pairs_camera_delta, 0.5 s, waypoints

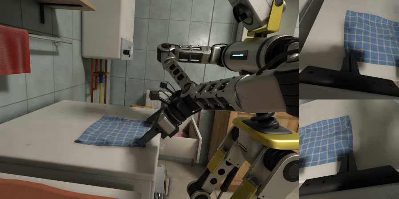R 2 87 783, -79 59 19, 8 -21 97, 2. L -22 130 579, -71 66 25, 16 -20 97, 2. Base. Camera 1120, 8 -97 -22

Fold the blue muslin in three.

R: position x=+0 y=+3 z=-2 rotation rx=+0.1 ry=+0.3 rz=-0.2 grip=+2 | L: position x=+1 y=+2 z=+2 rotation rx=+0.0 ry=-0.1 rz=-0.1 grip=+3 | base forward=+0 left=+0 turn_left=+0.0
